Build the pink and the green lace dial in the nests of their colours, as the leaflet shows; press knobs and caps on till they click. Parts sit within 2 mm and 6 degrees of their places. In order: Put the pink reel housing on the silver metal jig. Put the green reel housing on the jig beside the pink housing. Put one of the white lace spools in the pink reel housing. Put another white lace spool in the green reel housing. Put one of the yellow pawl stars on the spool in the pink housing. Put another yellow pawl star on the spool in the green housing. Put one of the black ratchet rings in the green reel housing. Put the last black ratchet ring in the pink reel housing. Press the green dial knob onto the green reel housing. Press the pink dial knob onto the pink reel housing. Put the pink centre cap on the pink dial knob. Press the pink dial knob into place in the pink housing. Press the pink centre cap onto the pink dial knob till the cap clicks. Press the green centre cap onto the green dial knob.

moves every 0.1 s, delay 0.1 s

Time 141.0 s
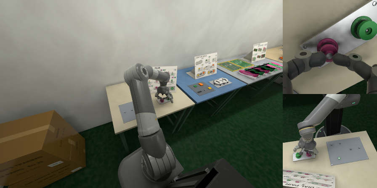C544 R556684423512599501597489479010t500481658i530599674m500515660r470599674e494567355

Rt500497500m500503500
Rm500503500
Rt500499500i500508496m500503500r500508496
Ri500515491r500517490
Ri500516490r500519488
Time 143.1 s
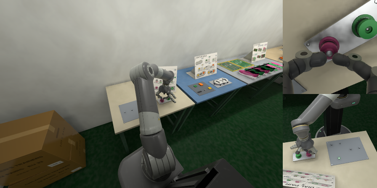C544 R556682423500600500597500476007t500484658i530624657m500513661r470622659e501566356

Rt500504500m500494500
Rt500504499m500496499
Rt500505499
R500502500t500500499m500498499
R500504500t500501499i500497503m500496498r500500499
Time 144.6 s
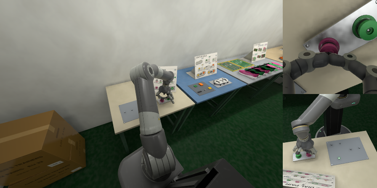C544 R556682423500600500597500476000t500487657i530606671m500506659r470609669e501566356

Ri500495503r500498501
Ri500497501
Ri500498501r500498501
R499497500503500500500t500503499i500501499m500495497r500499500
R498493499507500498500t500498500i500511493m500503499r500508495
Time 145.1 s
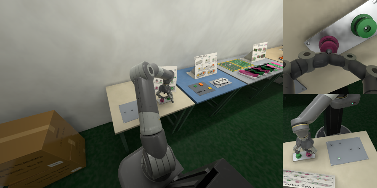C544 R556680423500600502597500476000t500487657i530600674m500506659r470604672e501564354

R493488498511500497500t500493501i500520486m500511500r500514490
R485484497515500496500t500491502i500521485m500513501r500514490
R476484496517500496500t500492500i500516488m500511501
R466487495517500496500t500495500i500508494r500507494
R458490495517500496500
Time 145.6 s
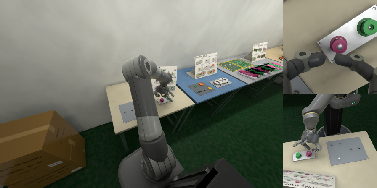C544 R546673423507595529597500476017t500479658i530624657m500519660r470616664e494549337

R452494495517500496500
R451497494512500496500
R450500495r500505496
R448504498496499501500
R449507499488499503500r500505496
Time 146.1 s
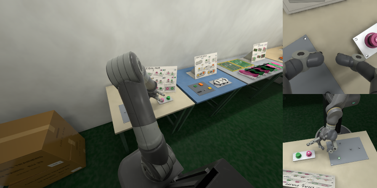C544 R521671421511589545597500476019t500478658i530625657m500520660r470618663e488542323

R454510500484499504500r500505495
R461514500483499504500
R472518500482500504500r500504497
R482520501482500504500r500505496
R491519502484500504500
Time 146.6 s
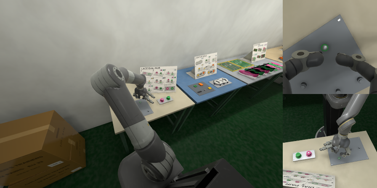C544 R499679419504599516597500477019t500478658i530625657m500520660r470622659e469555329

R498514501487500504500r500501499
R502508501492500503500
Rr500501499
hold
hold
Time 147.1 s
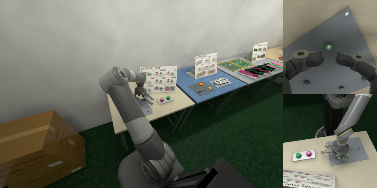C544 R498684420500600500597500477019t500478658i530624657m500520660r470623659e470564339

R500507500
R499513500
R499515500
R500514500
R501511500
R500507500
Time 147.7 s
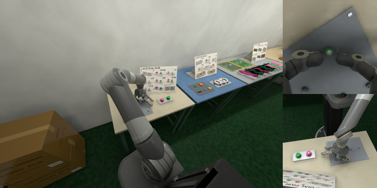C544 R498691420500600500597500477019t500478658i530624657m500520660r470623659e470567342

hold
hold
hold
Rt500505500m500495500r500502498
hold
Rt500505500m500495500
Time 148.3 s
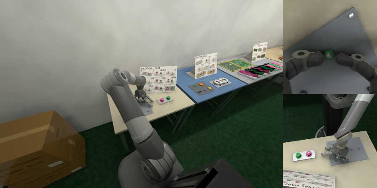C544 R498692420500600501597500477013t500480658i530624657m500517660r470623659e470567342

Rt500504500m500495500
Rt500499500m500499500
Rt500500499i500498502m500498498r500500499
R500498500i500497503m500498498r500499501
R500493500t500502499i500496503m500497499r500498501
R501486500502500499500i500496503
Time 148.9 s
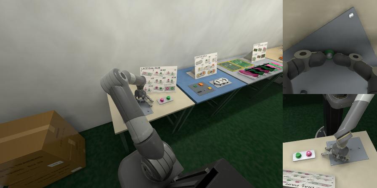C544 R498691420500600501597500477011t500481658i530622659m500515660r470619662e470567342

R503479500506501498500r500499500
R511474500511502497500i500495504r500496503
R522473501515502497500
R533476502517501496500
R542480504517501495500
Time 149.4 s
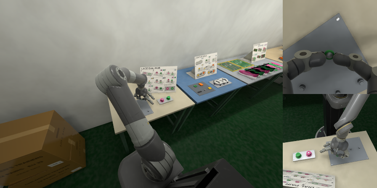C544 R505678421504598520597501475011t500481658i530616664m500515661r470616664e472554330

R545485505517501495500
R547489506516502495500
R549491505513502496500
R550493506509502497500
R551495507503503499500
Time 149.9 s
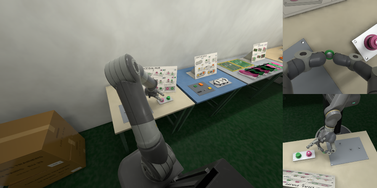C544 R529672424512589544596500473011t500481658i530615665m500515661r470615665e487544327

R551498508498503501500
R550500509494503502500
R551501510489502504500
R548503510485501505500
R545506508483501505500
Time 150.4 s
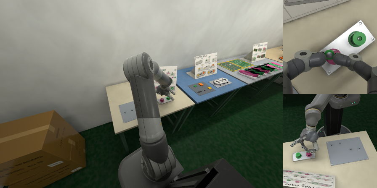C544 R560671429511593535595501468011t500481658i530615665m500515661r470615665e501553344

R537509507483501505500
R527512505483501506500
R517514504485501505500
R507512502489501504500
R500508501493501503500
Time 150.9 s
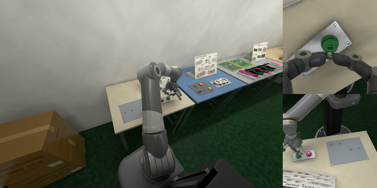C544 R575677431502600504594500466010t500481658i530615665m500515661r470615665e513571361

R499504500
R500501500
hold
hold
R499504499
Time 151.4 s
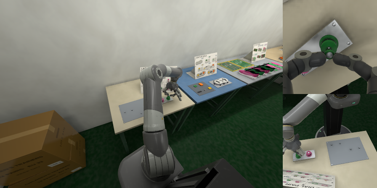C544 R575678431500600500594500466010t500481658i530615665m500515661r470615665e514573362

R498507499
R499508499
R500508500
R500507500
R500505500
